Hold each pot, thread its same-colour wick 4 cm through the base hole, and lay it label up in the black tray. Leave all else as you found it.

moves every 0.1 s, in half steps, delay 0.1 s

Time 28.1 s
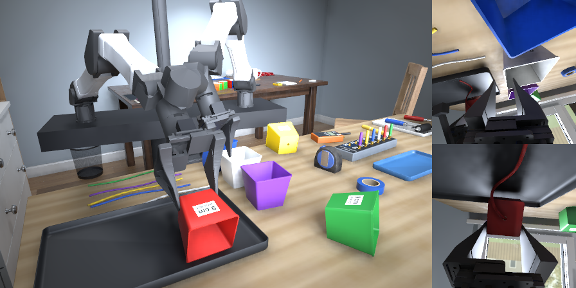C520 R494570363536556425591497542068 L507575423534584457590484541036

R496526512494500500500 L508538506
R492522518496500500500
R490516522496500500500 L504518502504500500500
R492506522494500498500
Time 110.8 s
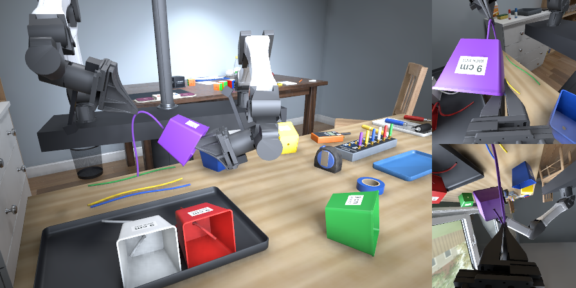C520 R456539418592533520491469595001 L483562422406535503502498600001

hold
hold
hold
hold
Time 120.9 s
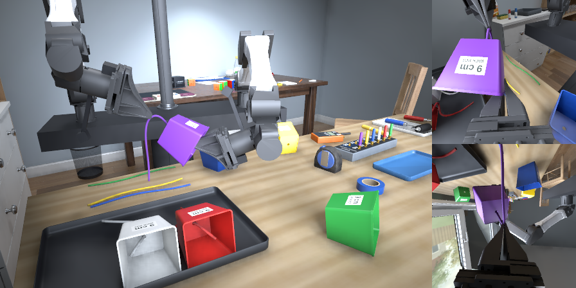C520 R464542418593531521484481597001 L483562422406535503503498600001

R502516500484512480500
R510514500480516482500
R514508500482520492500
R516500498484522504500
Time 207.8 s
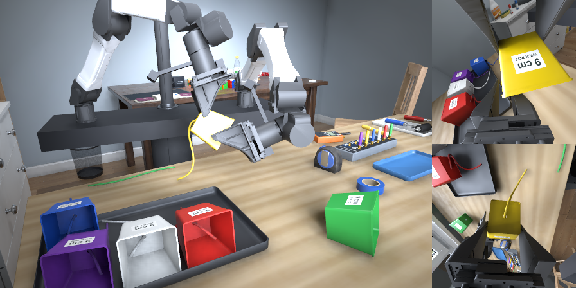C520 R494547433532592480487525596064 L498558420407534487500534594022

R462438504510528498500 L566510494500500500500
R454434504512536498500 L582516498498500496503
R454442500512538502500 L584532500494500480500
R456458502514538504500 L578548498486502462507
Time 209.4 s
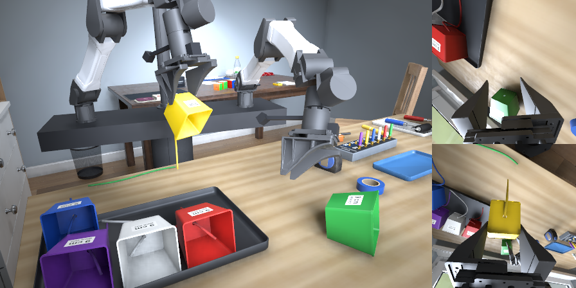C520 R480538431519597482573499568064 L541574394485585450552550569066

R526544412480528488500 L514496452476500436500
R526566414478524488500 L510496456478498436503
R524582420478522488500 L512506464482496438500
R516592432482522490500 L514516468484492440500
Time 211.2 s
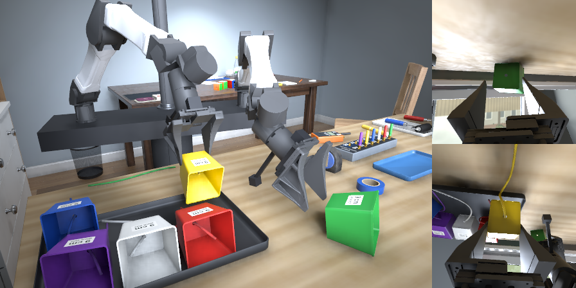C520 R489568405523584452591498541064 L552580378558551436569511571075

R502516480488502496500 L540520482
R504506478482500492500 L534524490504500500500
R506504482482500492500 L522524498
R508496482482500494500 L510522502506502500485
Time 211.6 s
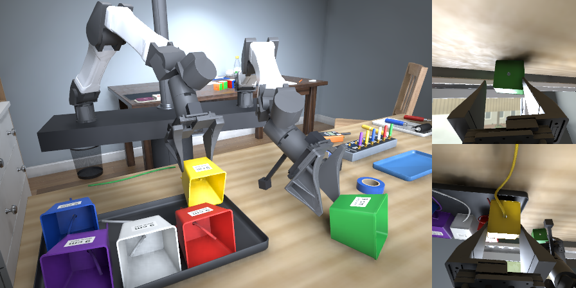C520 R490572402526580445591498541064 L558580373557551436569512571075

R508490478482500492500 L504518504
R504498480482500494500
R506510484484498494500
R502520484484500496500
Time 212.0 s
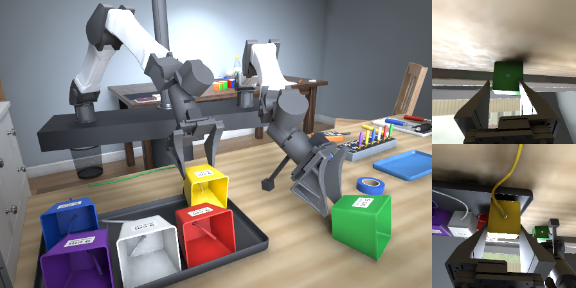C520 R492573399529573438591498541064 L558580373557551436570512571060

R504522490484500496500
R498524492484500496500
R498516498484500494500
R498506504482500494500
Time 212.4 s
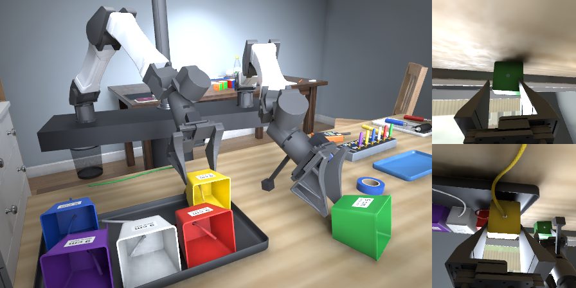C520 R493575396533564431591498541064 L558581373557551436569512571060

R496508510484498494500
R494512514488498496500
R490520514492500498500
R488526514498500502500
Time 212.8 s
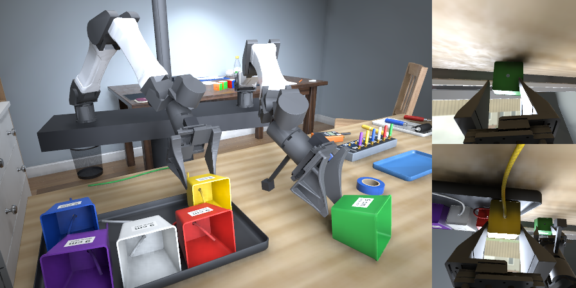C520 R493577396536554424591498542064 L558581373557551436569512571060

R488526514
R488526512502498506511
hold
hold
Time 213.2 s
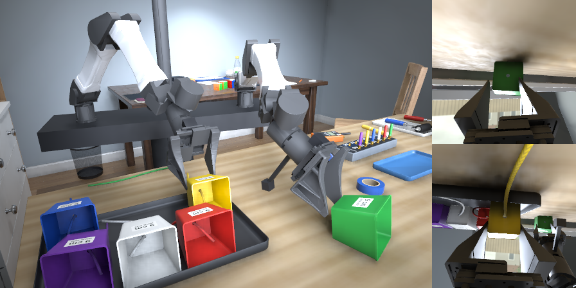C520 R493578397537551422591497541069 L558581373557551436569512571060

hold
hold
hold
R490496520500500502500 L496498504500500500500
R486474534498500498500 L492482504496500500515
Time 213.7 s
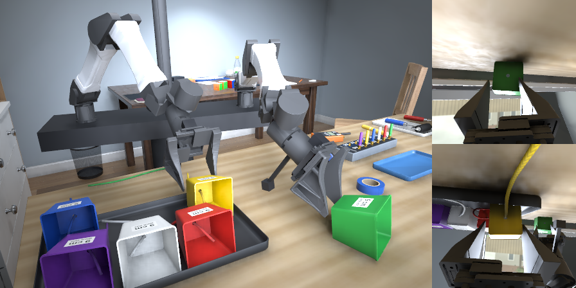C520 R492579397537551423591498541075 L558581373557551436569512571060

R478462550 L504484510498504498500
R478454554498496500500 L510480508500510496500
R476458552502478510500 L506470500498514496500
R470470544506460524494 L508460494494510496500
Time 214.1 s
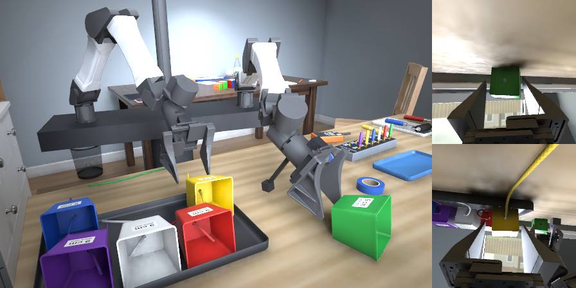C520 R488577406537553424590499543075 L558583376556553436572509569075

R472484544510448530500 L510458490492506496500
R468494542512444528486
R462498542512442524500
R460496542512438520491
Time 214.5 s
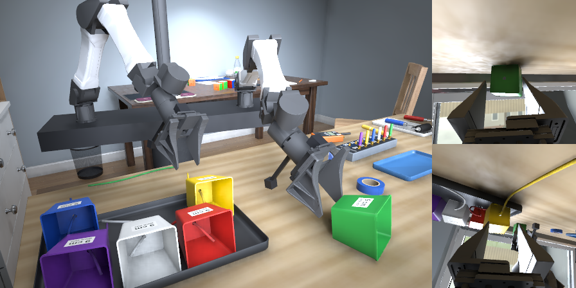C520 R482573415550566444568511573059 L559582376554551433575508566075

R462494542510438516500
R462494544510438514491
R456498546510438514500
R448504550510436512491
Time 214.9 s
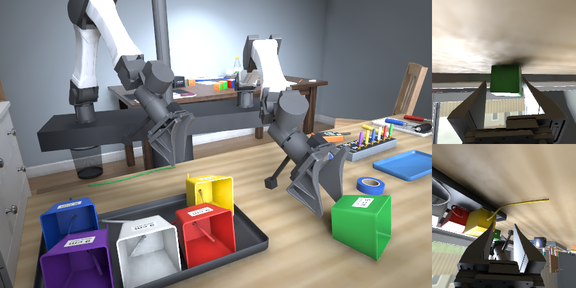C520 R475574423559576472530510595041 L559582376554551433575507566075

R440512554510436512500
R434518556508438512493
R430518560510438510500
R428520564512438506500
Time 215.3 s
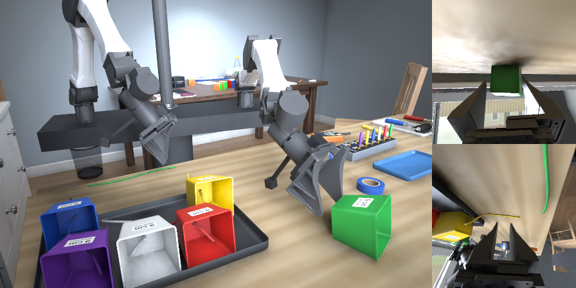C520 R465577431558581500492506600025 L559582376554551433575507566075

R438522562512446502500
R450526560512452500500
R466526548510464500500
R478526536508476500500
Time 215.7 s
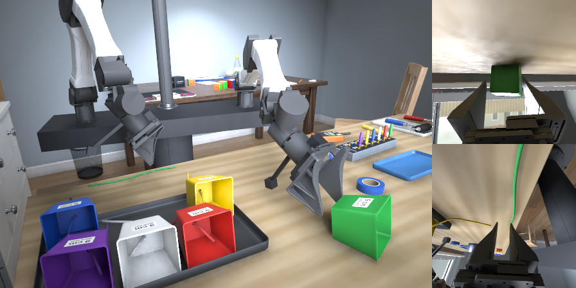C520 R454582442550582526456499590025 L559582376554551433575507566075

R484522526506488500500
R486516518506496502500
R490512512506498502500
hold
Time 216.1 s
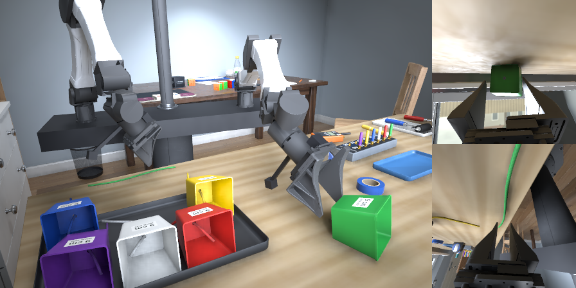C520 R451584446548582532446498584025 L559582376554551433575507566075

hold
hold
L510486496498498502500
L512498498500498502500
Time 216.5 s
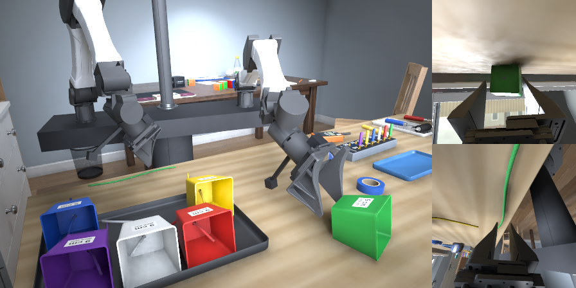C520 R451585446548582533446498584025 L559582376554552433575507566075

L512498494500498502500
L510496490
L506506492
L504520500
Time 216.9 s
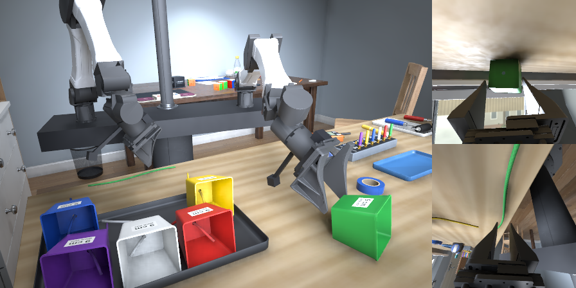C520 R451585446548582533446498584025 L560579374554550433574509566075

hold
hold
hold
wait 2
L508526504506500502500
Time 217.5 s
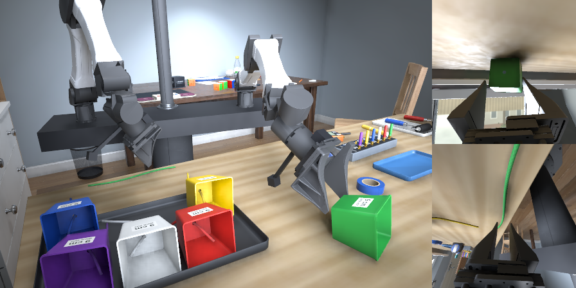C520 R451585446548582533446498584025 L560579374554550433574509566075

L510528502508502502500
L512528500
L510524500
L508522500506500500500
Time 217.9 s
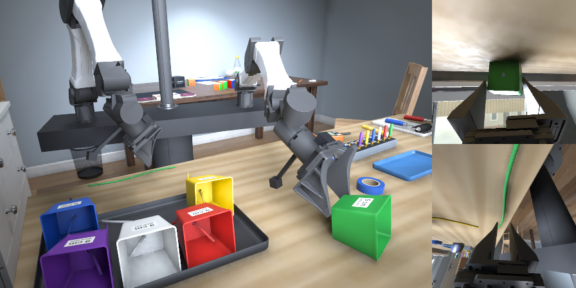C520 R451585446548582533446498584025 L561581373554552433575508566075

L508520500
L508520500
L508520502
L506520502
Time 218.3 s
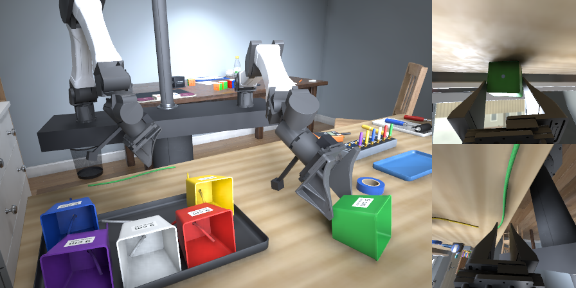C520 R451585446548582533446498584025 L562581372554552434574508566075

L506520504506502500485
hold
hold
hold
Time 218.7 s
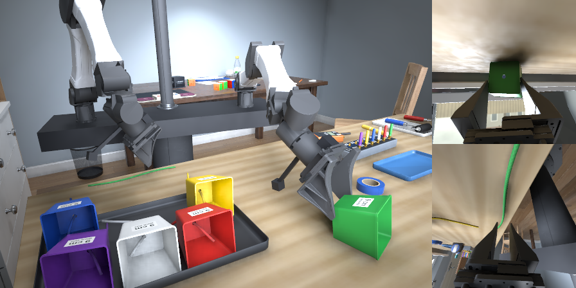C520 R451585446548582533446498584025 L562581372554552434575508566066

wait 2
L496498508500500500490
L486478512496498500500
L482474530496496500500
L470474542
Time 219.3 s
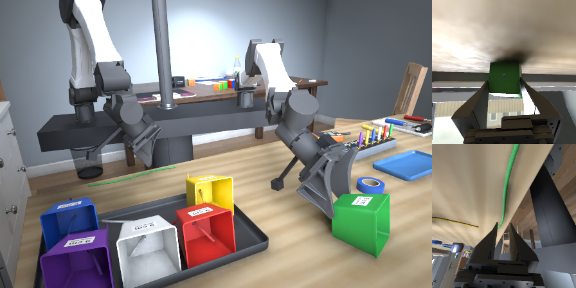C520 R451585446548582533446498584025 L561581374554551433574508567065

L460470552496498498500
L454466558496496498500
L454462562
L458460558492494500500
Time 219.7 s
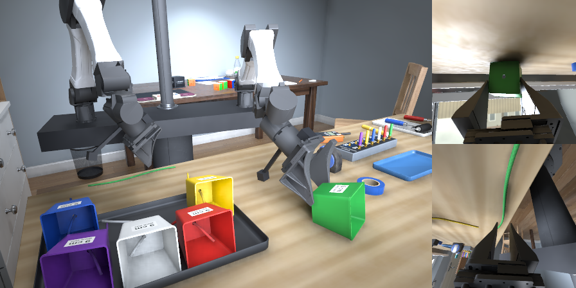C520 R451585446548582533446498584025 L554580386556552435573507568065

L462460560
L462460562492494500500
L460462564492494500500
L460466562492494500500
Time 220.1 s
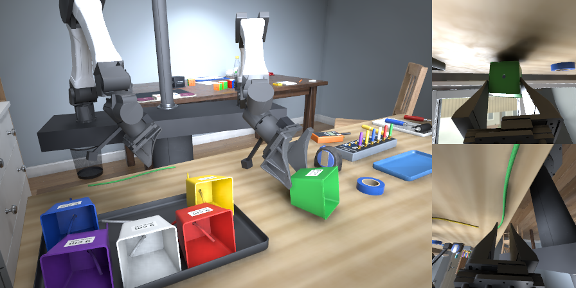C520 R451585446548582533446498584025 L546578399557552437571507570065

L460472560492494500500
L462476562
L460476564492494500500
L460476566
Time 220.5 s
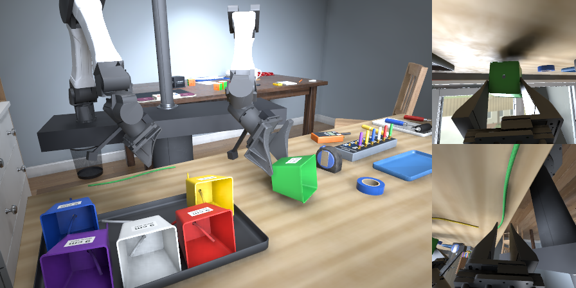C520 R451585446548582533446498584025 L538577413559552438569507572065

L460480568494494498500
L462488570498494498500
L462490570498494498500
L462488572
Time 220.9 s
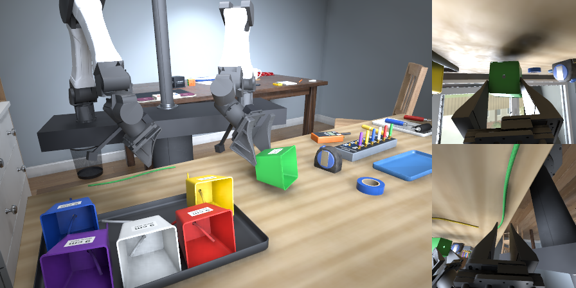C520 R451585446548582533446498584025 L530576427561552440567507574065

L462486572496494498500
L462488572
L464490572498494498500
L466494572
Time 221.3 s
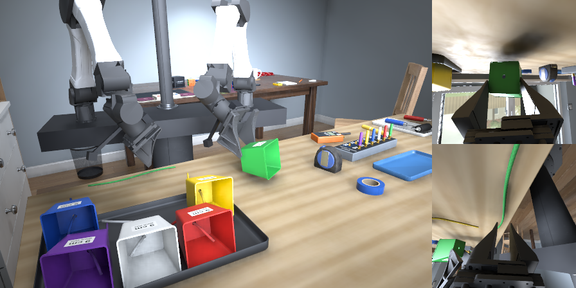C520 R451585446548582533446498584025 L522576440563551441565507576065

L468496568498496498500
L468496564496496498500
L472496554496496498500
L480494542498496498500
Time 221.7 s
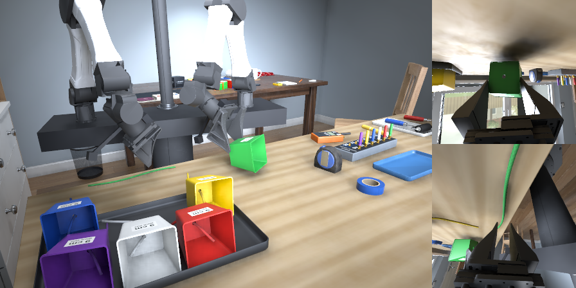C520 R451585446548582533446498584025 L514577454564551443563507577065

L490492526
hold
hold
hold
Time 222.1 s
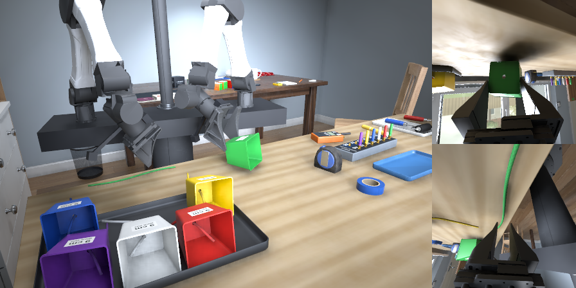C520 R451585446548582533446498584025 L513578458565551444562506578065

hold
R504512508502500500500 L496504494
R510522508502502500500 L494520490
R508532506 L494526490
R504538510 L496520492496498498500
R502534512 L494512494
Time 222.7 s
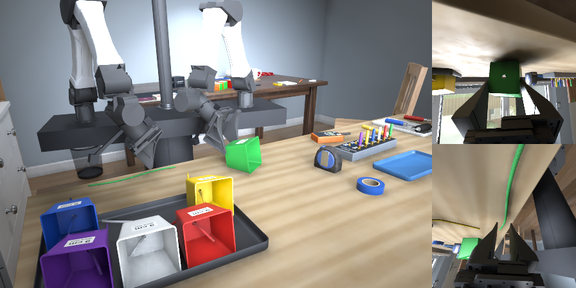C520 R453588446548581532447498585025 L513581457565550444562507578065

R500528510 L494512496498500500500
hold
R498516508
R498516508502500502475 L494512502502502500510
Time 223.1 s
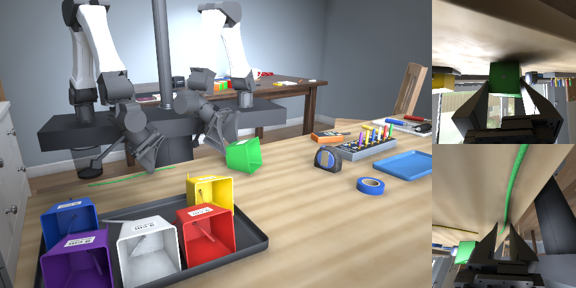C520 R453591447548581532446498584025 L513581456566549443561508579065

hold
hold
hold
hold
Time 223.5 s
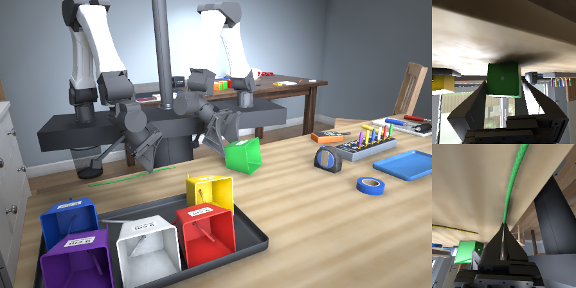C520 R453591447548581532446498584002 L513582456566549443562507578075

hold
L486504510500500498500
L474502518502500498500
L458500522506498504500
L446494516512496514495
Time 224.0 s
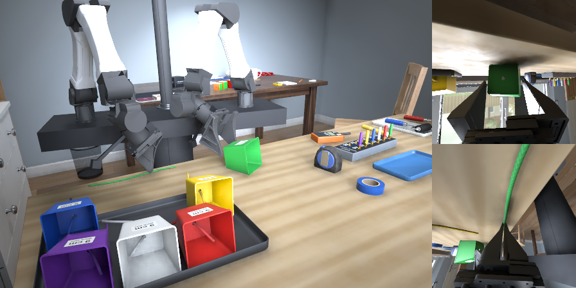C520 R453591447548581532446498584002 L510582459567549444562506579075

L444474492520492526500
L452450470528488536494
L470426462536490540500
L498410462542492540494
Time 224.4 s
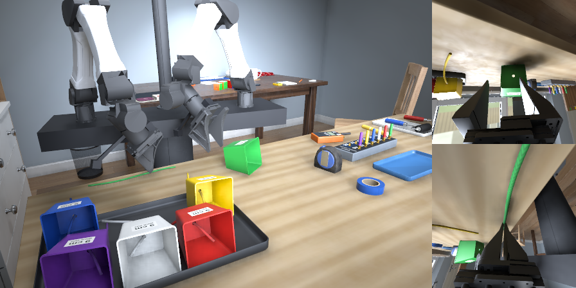C520 R453591447548581532446498584002 L500576456559569457556504583064

L522398464542494540500
L540398468542494542495
L556420478542496544500
L568450486544496544494
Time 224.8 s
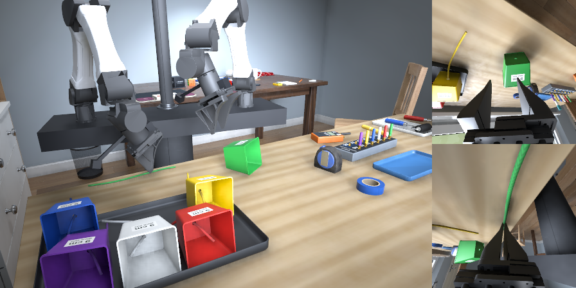C520 R453591447548581532446498584002 L505560450538591483552494585053

L580484494542494546500
L588506498538492548494
L596528501530490552500
L598546499524488554495
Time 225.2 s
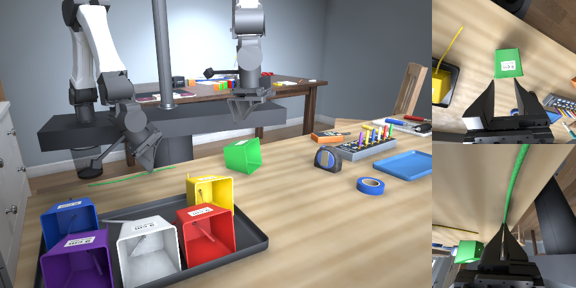C520 R453591447548581532446498584002 L521556448507599508551490585041

L596562507518486554500
L588570512514484554500
L564576520510486550500
L534574522508492540500
